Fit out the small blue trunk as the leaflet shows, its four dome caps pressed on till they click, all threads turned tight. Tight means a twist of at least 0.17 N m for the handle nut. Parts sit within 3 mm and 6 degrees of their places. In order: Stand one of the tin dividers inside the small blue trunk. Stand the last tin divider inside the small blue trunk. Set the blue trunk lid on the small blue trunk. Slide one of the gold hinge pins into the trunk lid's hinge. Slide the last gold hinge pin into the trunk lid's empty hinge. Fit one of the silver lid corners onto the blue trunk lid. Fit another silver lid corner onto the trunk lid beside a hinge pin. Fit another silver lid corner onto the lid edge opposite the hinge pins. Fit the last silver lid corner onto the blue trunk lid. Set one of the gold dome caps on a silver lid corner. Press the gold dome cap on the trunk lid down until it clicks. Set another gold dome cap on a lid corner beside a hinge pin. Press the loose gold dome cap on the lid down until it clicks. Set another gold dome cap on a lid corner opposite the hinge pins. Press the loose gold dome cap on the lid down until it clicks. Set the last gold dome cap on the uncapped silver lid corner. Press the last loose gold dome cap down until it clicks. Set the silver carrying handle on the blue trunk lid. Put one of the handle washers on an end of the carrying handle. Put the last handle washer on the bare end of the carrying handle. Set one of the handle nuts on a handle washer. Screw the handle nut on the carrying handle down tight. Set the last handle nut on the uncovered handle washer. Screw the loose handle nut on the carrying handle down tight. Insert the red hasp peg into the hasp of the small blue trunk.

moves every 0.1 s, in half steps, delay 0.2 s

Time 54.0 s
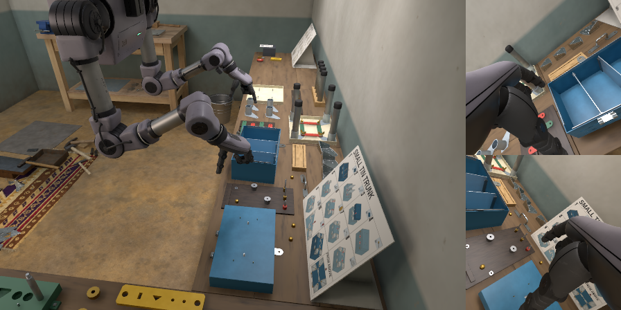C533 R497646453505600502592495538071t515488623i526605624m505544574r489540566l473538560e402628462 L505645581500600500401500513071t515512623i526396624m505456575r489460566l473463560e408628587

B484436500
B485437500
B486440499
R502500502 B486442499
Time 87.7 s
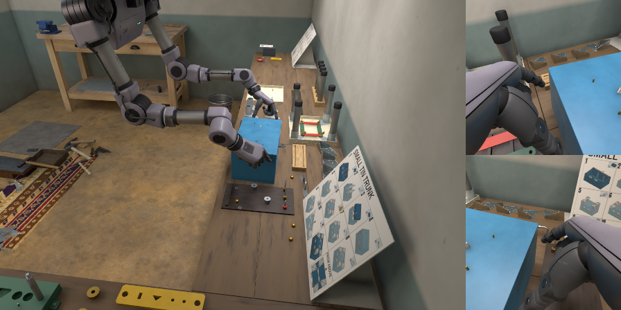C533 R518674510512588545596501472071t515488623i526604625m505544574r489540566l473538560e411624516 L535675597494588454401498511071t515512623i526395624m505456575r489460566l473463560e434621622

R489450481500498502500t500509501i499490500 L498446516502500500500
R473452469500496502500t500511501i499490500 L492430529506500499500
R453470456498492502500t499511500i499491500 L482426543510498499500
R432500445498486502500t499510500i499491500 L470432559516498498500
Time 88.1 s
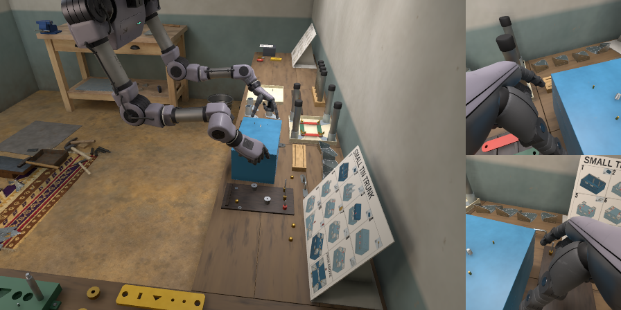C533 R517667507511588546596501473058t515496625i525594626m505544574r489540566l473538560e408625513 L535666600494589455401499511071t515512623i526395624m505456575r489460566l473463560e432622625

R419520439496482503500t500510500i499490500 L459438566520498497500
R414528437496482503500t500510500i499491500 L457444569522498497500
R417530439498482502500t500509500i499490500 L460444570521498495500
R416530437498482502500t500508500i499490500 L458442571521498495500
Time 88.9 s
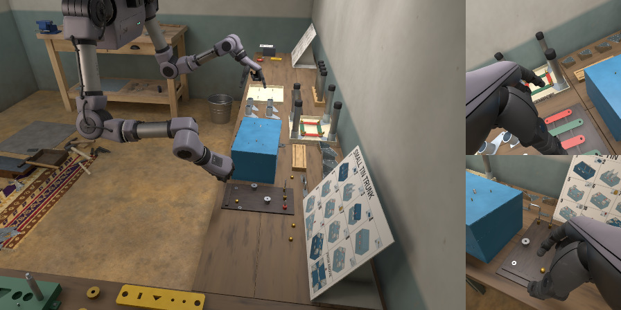C533 R483674482498591542600504496023t515519625i522569626m505544574r489540566l473538560e379620480 L519640628501598481400503507071t515512623i526395624m505456575r489460566l473463560e419624644

R425526444496486503500t501510497i499487496m500500498r500500498l500500498 L462450562520498497500
R441520458498488502500t500501500i500500501m500500501r500501500l500499500 L471462549516498498500
R464512473498492502500t500502501i500504501m500500501r500500501 L482476529510498499500
R484506488t500501500i500501500m500500501r500500501l500500501 L494488513
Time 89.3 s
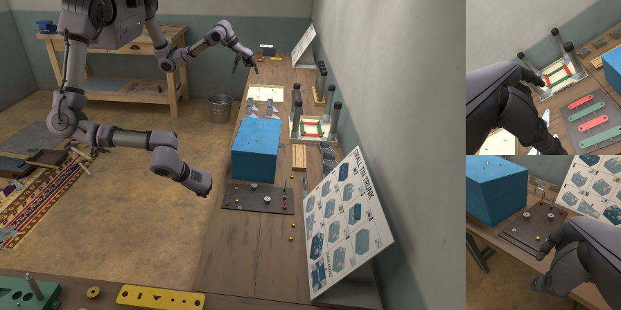C533 R465680469491592539600506508008t515528623i521558624m505544573r489540565l473538559e370611467 L511628643505600497400505505071t515512623i526395624m505456575r489460566l473463560e414620661

Rt500501500i500502500
hold
hold
B502500500
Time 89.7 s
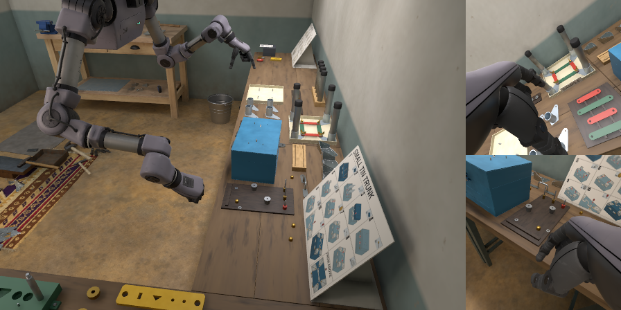C533 R462681467490592538599507510010t515528624i522563625m505544574r489540566l473537560e369610466 L509626646505600500400505505071t515512623i526395624m505456575r489460566l473463560e413619663

B507504500
B515509500
B525515500
B533519500
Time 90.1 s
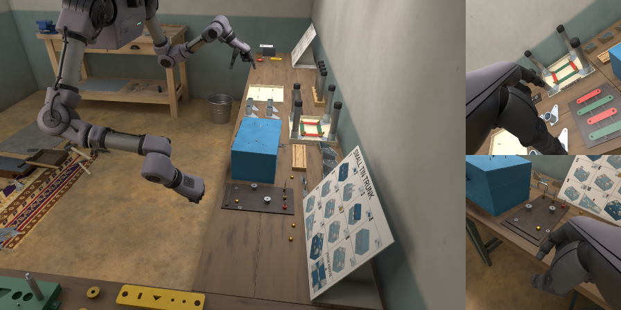C533 R463681467490592538599507510011t515528624i522565626m505544574r489540566l473538560e372610467 L511626646505600499400505505071t515512623i526395624m505456575r489460566l473463560e417619664

B540523500
B546526500
B552530500
B554531501
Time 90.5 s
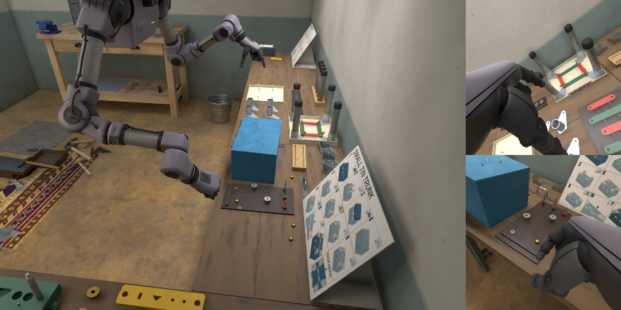C533 R480681474490592538599507510011t515528624i522565626m505544574r489540566l473538560e390610474 L527626653505600500400505505071t515512623i526395624m505456575r489460566l473463560e435619672

B557533501
B559534500
B559534500
B557533500
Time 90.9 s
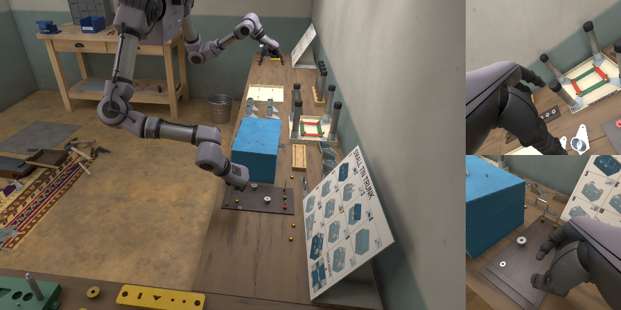C533 R506681485490592538599507510011t515528624i522565626m505544574r489540566l473538560e416610485 L553626664505600500400505505071t515512623i526395624m505456575r489460566l473463560e461619682

R498500498 B554531500
B549528500
B545526500
B537522500
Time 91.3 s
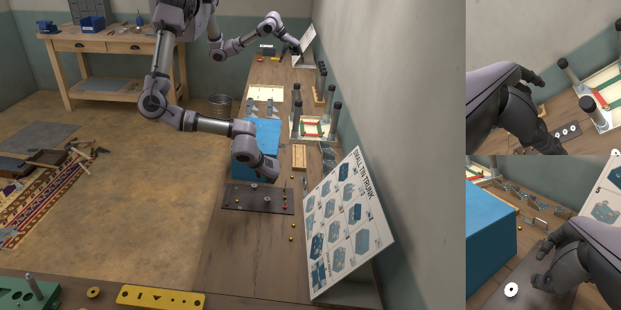C533 R532681495490592538599507510011t515528624i522565626m505544574r489540566l473538560e442610495 L579626674505600500400505505071t515512623i526395624m505456575r489460566l473463560e487619693

B530517500
B523512500
B514508500
hold
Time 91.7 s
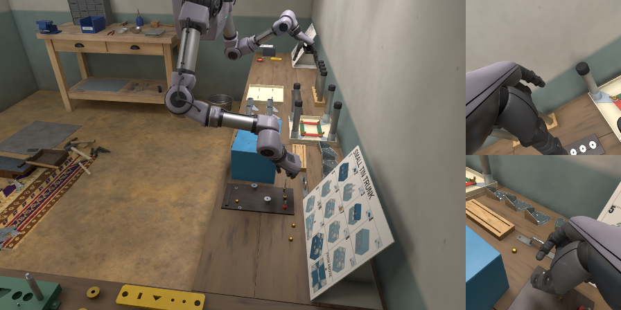C533 R549681502490592538599507510011t515528624i522565626m505544574r489540566l473538560e457610501 L596626681505600500400505505071t515512623i526395624m505456575r489460566l473463560e502619699

hold
hold
hold
hold
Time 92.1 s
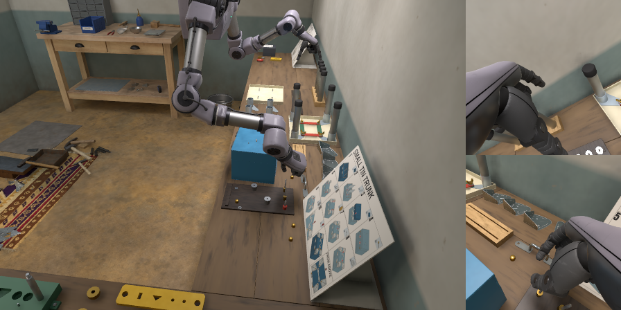C533 R551681503490592538599507510011t515528624i522565626m505544574r489540566l473538560e458610502 L598626682505600500400505505071t515512623i526395624m505456575r489460566l473463560e503619699

hold
hold
R501494478498496502500
R502488453495490505500
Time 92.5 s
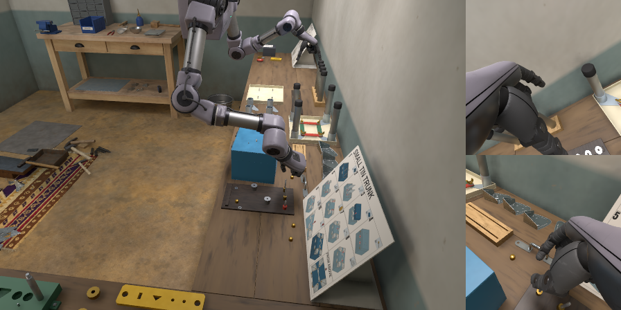C533 R551681503490592538599507510011t515528624i522565626m505544574r489540566l473538560e458610502 L598626682505600500400505505071t515512623i526395624m505456575r489460566l473463560e503619699

R502478429493484505500
R499480421495482505500
R498514428498482502500
R498554444500484500500
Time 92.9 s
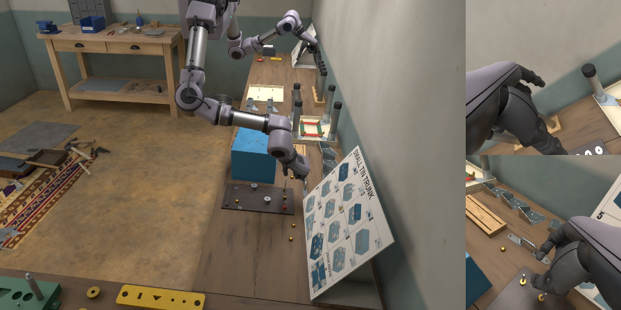C533 R551677489483593533597511520011t515528624i522565626m505544574r489540566l473538560e465605494 L598626682505600500400505505071t515512623i526395624m505456575r489460566l473463560e503619699

R500566468500490500500
R499552482500494500500
R501528492
hold
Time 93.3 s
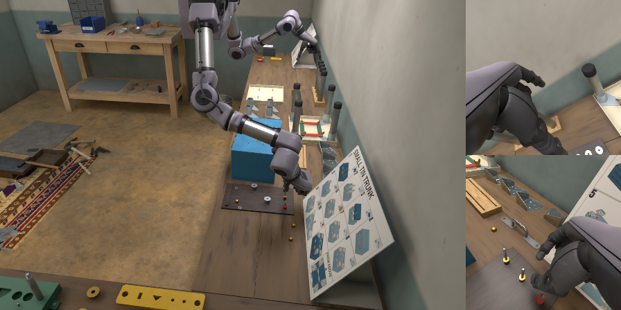C533 R551689481480593532595510529011t515528624i522565626m505544574r489540566l473538560e478608497 L598626682505600500400505505071t515512623i526395624m505456575r489460566l473463560e503619699

hold
hold
R495510507
R490520514500498500500
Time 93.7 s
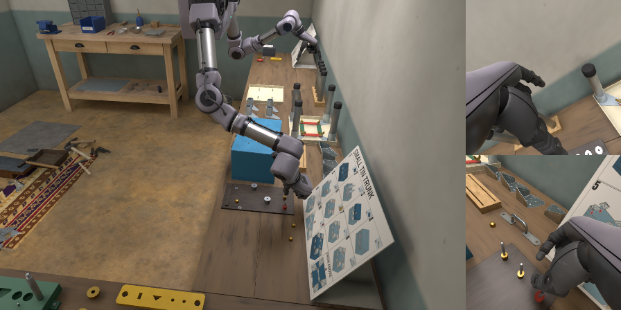C533 R551690480480593532595510529011t515528624i522565626m505544574r489540566l473538560e479608498 L598626682505600500400505505071t515512623i526395624m505456575r489460566l473463560e503619699

R488526516
R490526514
R493526511
R493526509
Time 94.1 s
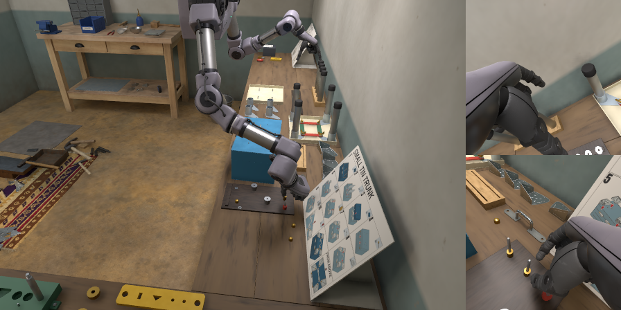C533 R549695483480593532595510530011t515528624i522565626m505544574r489540566l473538560e479610500 L598626682505600500400505505071t515512623i526395624m505456575r489460566l473463560e503619699

R495524509
R495524509
R497514505
hold
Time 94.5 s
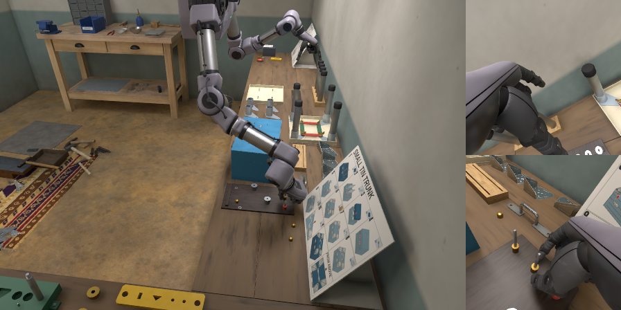C533 R548700485480593532595510530011t515528624i522565626m505544574r489540566l473538560e481612503 L598626682505600500400505505071t515512623i526395624m505456575r489460566l473463560e503619699

hold
R500500500
Ri500498500
Rt500504500i500495500
hold
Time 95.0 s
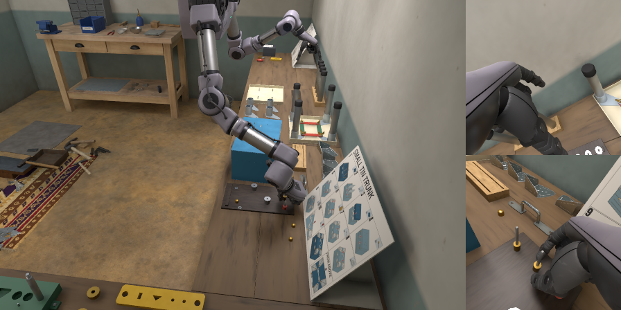C533 R548701485480593532595510530011t515528624i522564626m505544574r489540566l473538560e481612503 L598626682505600500400505505071t515512623i526395624m505456575r489460566l473463560e503619699

Ri500495500
Rt500503501i500495500
Ri500495500
Rt500504500i500494500
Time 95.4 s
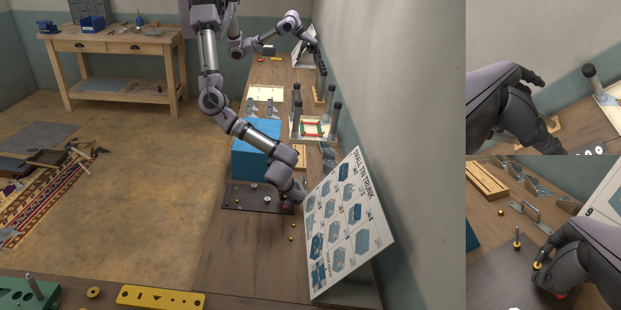C533 R548701485480593532595511530004t515532624i521558626m505544574r489540566l473538560e481612503 L598626682505600500400505505071t515512623i526395624m505456575r489460566l473463560e503619699

Rt500502500i500498500
Rt500506498i499495498m500500499r500500499
Rt501510497i499491496m500500497r500500497l500500498
Rt501513496i499488495
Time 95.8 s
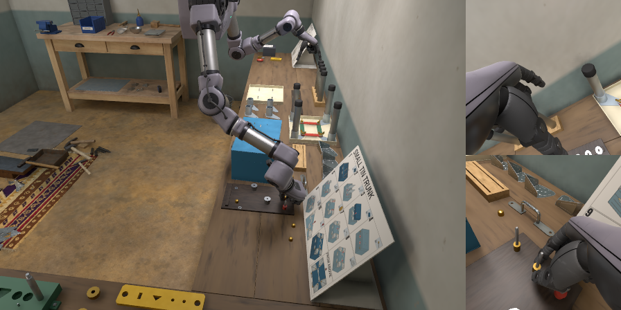C533 R548701485480593532595510530002t515533625i521556626m505544574r489540566l473538560e481612503 L598626682505600500400505505071t515512623i526395624m505456575r489460566l473463560e503619699

Rm500500497r500500497l500500497
Rt502512496i499488495m500500497r500500497
Rt503512496m500500497l500500498
Rm500500497r500500497l500500498
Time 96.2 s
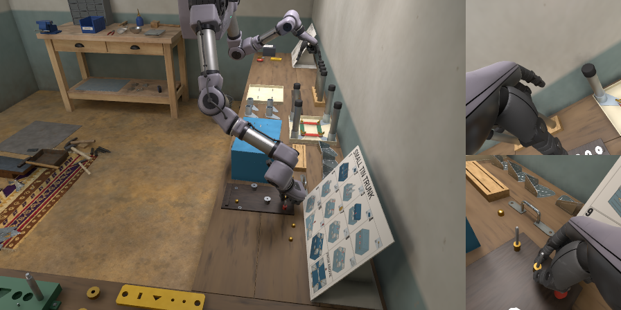C533 R548701485480593532595511530000t513535624i521555626m505544570r489540562l473538557e481612503 L598626682505600500400505505071t515512623i526395624m505456575r489460566l473463560e503619699

R500498500
R500484500t504512497m500500497r500501497l500500498
R500466498
R499436496m500500497r500501498l500501498
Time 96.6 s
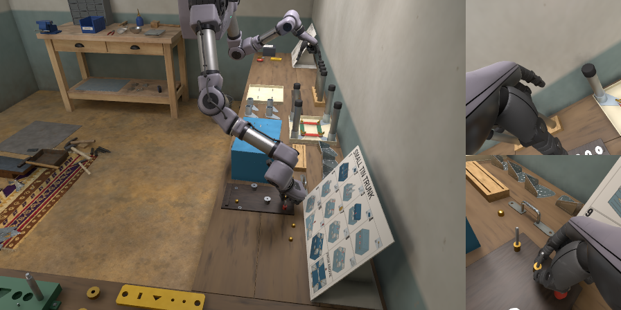C533 R548699486480593532595510530000t514535624i521555626m505544567r489540559l473538554e480612502 L598626682505600500400505505071t515512623i526395624m505456575r489460566l473463560e503619699

R492416497500502502500
R464430491504512512500
R434460487509522521500m500501498r500501499l500501499
R411478486514528526500
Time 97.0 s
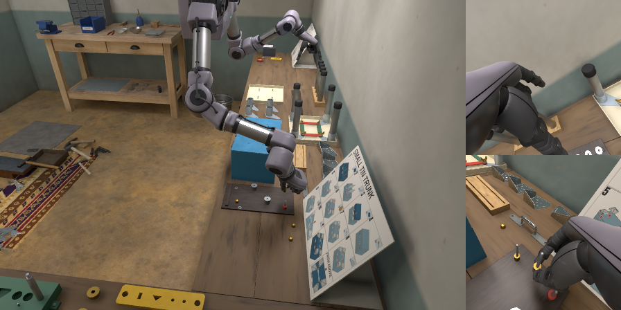C533 R544685484478592532596514526000t514535624i521555626m505544564r488541557l473538552e467605495 L599626682505600499400505505071t515512623i526395624m505456575r489460566l473463560e503619699

R400486490516534530500
R403490500517536534500l500501499
R405492513517536536500
R409494527517536538500
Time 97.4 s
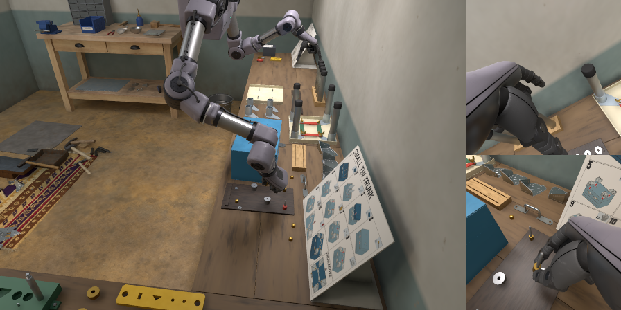C533 R524681483468582548594534505000t514535624i521555626m505545562r488542556l472539552e453591485 L598626682505600499400505505071t515512623i526395624m505456575r489460566l473463560e503619700

R414498534517534538500
R416500546517536538500
R419504556517536536500
R422506563517536536500
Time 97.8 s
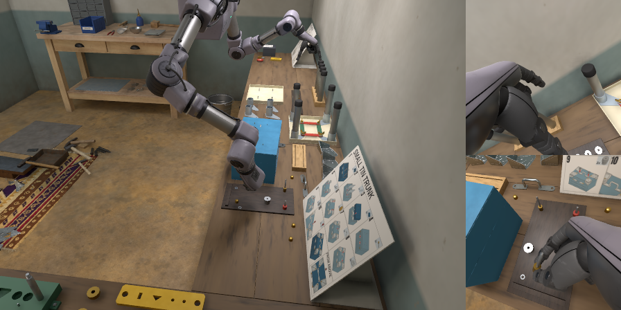C533 R504679491463564567580559487000t514535624i521555626m505545562r488542556l472540551e445579481 L598626682505600499400505505071t515512623i526395624m505456575r489460566l473463560e503619699

R425510569517536534500
R432512574516536530500
R436512580516538530500
R442512587518538528500
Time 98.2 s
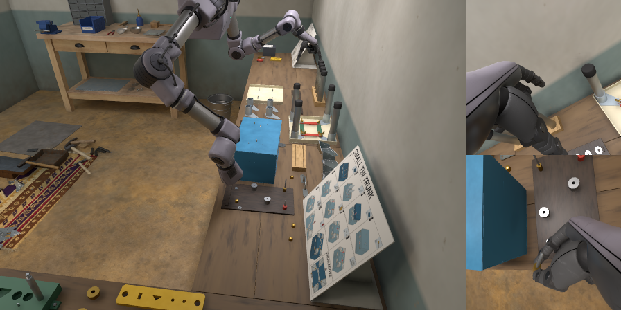C533 R488681507470546584557579477000t514535624i521555626m505545562r488542556l472540551e437575482 L598626682505600500400505505071t515512623i526395624m505456575r489460566l473463560e503619699

R450514592518538526500
R461514596517538524500
R470512601517540524500
R482510602517538522500
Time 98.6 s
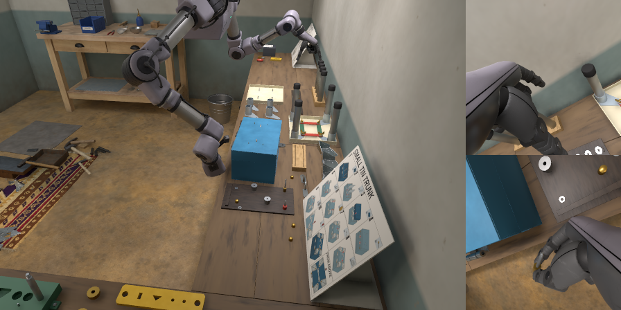C533 R478683528490530595532591475000t514535624i521555626m505545562r488542556l472540551e424580493 L598626682505600500400505505071t515512623i526395624m505456575r489460566l473463560e503619699

R492510604517538522500
R505508604517538520500
R516506603519536520500
R524502600519534520500
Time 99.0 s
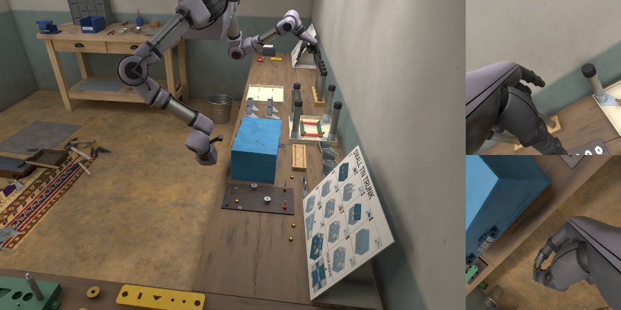C533 R477684550515517597510598481000t514535624i521555626m505545562r488542556l472540551e412589514 L598626682505600500400505505071t515512623i526395624m505456575r489460566l473463560e503619699

R532498600519534520500t504512496r500501500
R538494600521532521500
R544492597523530521500
R547486592523528521500
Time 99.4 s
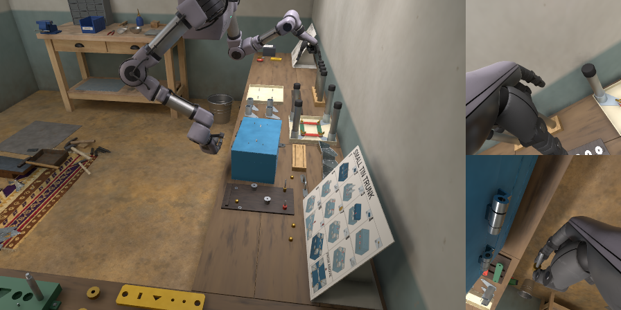C533 R484684572537507593492600496000t515535624i521555626m505545562r488543556l472540551e409597540 L598626682505600500400505505071t515512623i526395624m505456575r489460566l473463560e503619699

R548484584523526521500
R551486561518520516500
R547490532510510511500
R546494508505504505500
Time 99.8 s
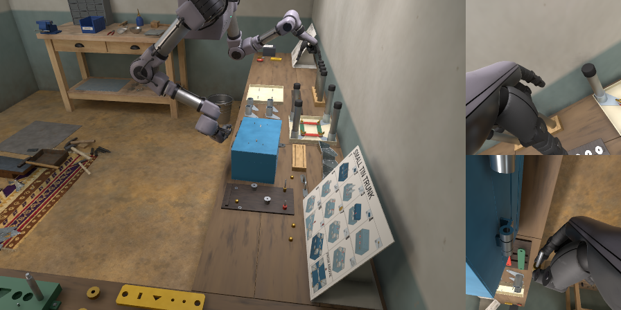C533 R495681589554499584478597515000t516535624i521555626m505545562r488543556l472540551e413602562 L598626682505600500400505505071t515512623i526395624m505456575r489460566l473463560e503619699

R540498496
R525500494
hold
hold
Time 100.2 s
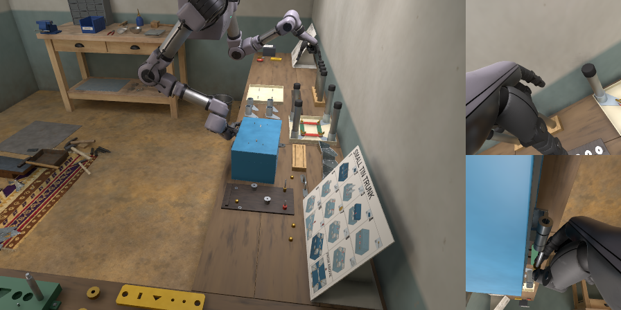C533 R504680590556499583476596517000t516535624i521555626m505545562r488543556l472540551e418606564 L599626682505600500400505505071t515512623i526395624m505456575r489460566l473463560e503619699

hold
hold
hold
R499500492
R500500484
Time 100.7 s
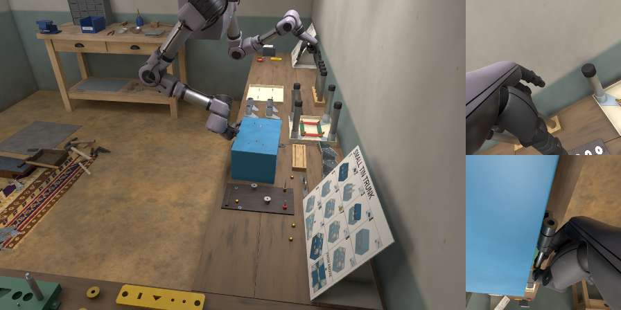C533 R503680590555499583476596517000t516535624i521555626m505545562r488543556l472540551e418606564 L598626682505600500400505505071t515512623i526395624m505456575r489460566l473463560e503619699

R500500484
R499500490
R499500494
R499500492
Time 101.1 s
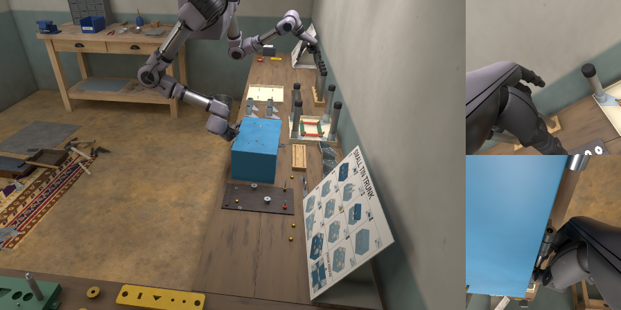C533 R503680587555499583476596517000t516535624i521555626m505545562r488543556l472540551e417606560 L598626682505600500400505505071t515512623i526395624m505456575r489460566l473463560e503619699

R499500492
R499500494
R497500494
hold
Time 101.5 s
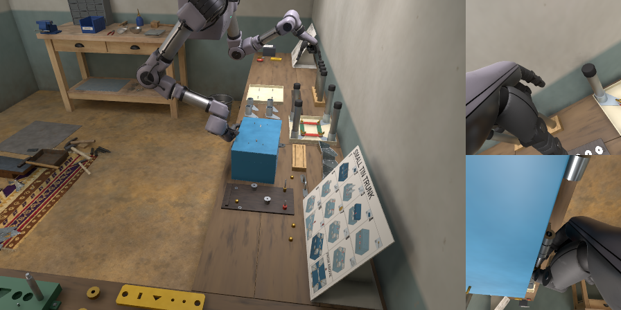C533 R503680586555499583476596517000t515535624i521555626m505545562r488543556l472540551e417606559 L598626682505600500400505505071t515512623i526395624m505456575r489460566l473463560e503619699

hold
hold
R501502504
R504500514
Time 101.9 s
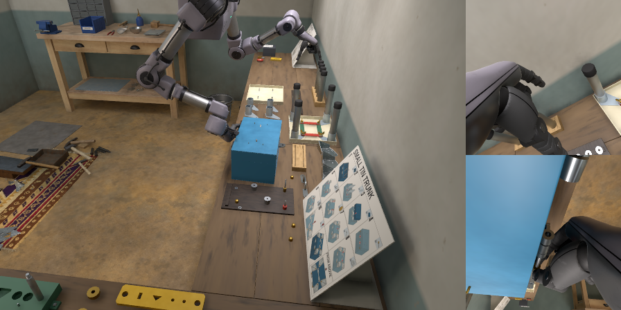C533 R503680586555499583477596517000t515535624i521555626m505545562r488543556l472540551e417606558 L598626682505600500400505505071t515512623i526395624m505456575r489460566l473463560e503619699

R505500520
R505500522
R502500514
hold
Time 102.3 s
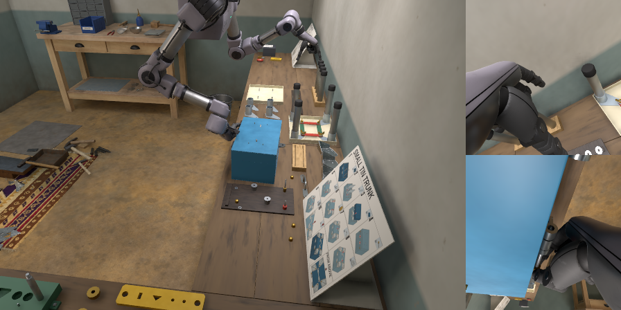C533 R504680589556499583477596517000t515535624i521555626m505545562r488543556l472540551e418607564 L598626682505600500400505505071t515512623i526395624m505456575r489460566l473463560e503619699

hold
hold
R500498498498500500500
R499498496494498501500
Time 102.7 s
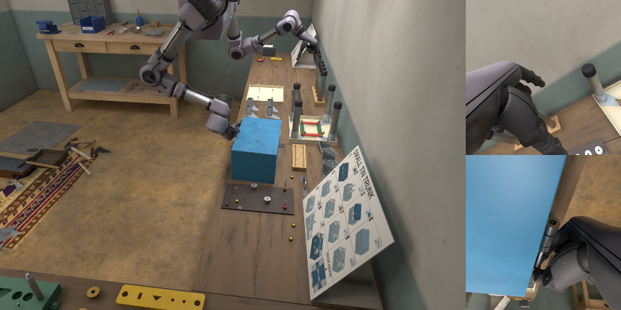C533 R504680590555499583477596517000t515535624i521555626m505545562r488543556l472540551e418607565 L598626682505600500400505505071t515512623i526395624m505456575r489460566l473463560e503619699

R499496494492498501500
R499496496494500501500
R500498498496500501500
hold
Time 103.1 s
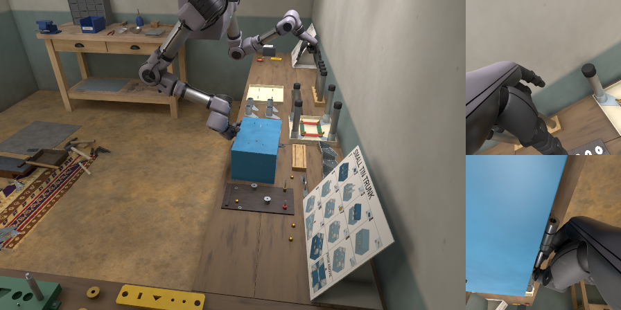C533 R504680589555503584476596512000t515535624i521555626m505545562r488543556l472540551e417606566 L598626682505600500400505505071t515512623i526395624m505456575r489460566l473463560e503619699

Rt502511497i499487495
hold
hold
R499502494
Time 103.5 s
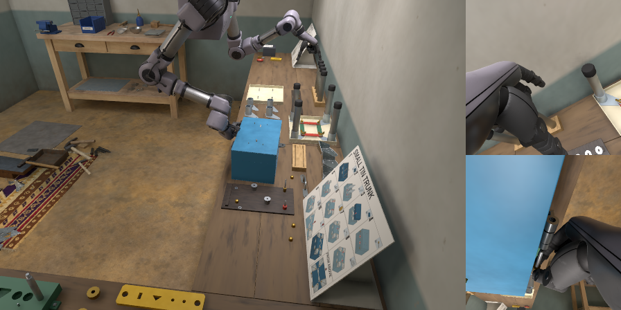C533 R504679589555504584476596512000t515534624i521555626m505545562r488543556l472540551e417606567 L598626682505600500400505505071t515512623i526395624m505456575r489460566l473463560e503619699

R498502488
R498500488
R499500492
R497500494
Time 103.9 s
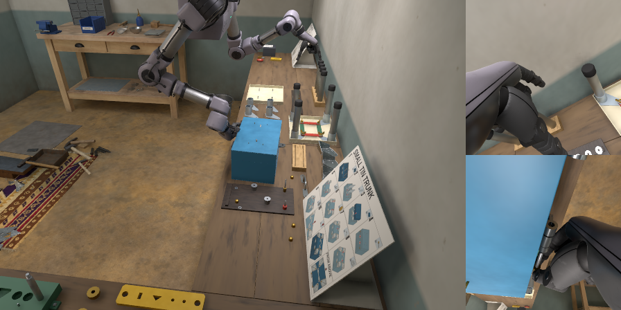C533 R503680587555504584476596512000t515534624i521555626m505545562r488543556l472540551e417606564 L598626682505600500400505505071t515512623i526395624m505456575r489460566l473463560e503619699

R497500494
R499500492
R499500494
R499500496
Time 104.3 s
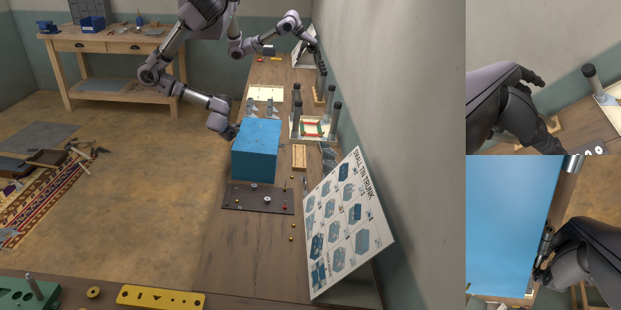C533 R503680586555504584476596512000t515534624i521555626m505545562r488543556l472540551e416606562 L598626682505600500400505505071t515512623i526395624m505456575r489460566l473463560e503619699

hold
hold
R499500492
R498500486
